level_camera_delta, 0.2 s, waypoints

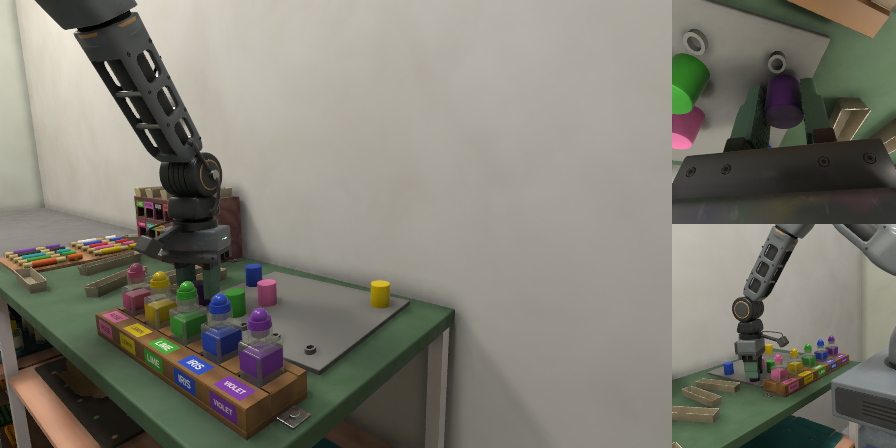R -229 215 608, 0 100 0, -99 0 15, 30. Base. Camera 250, 0 18 98, 100 1 0

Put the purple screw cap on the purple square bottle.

R502481496500500500495
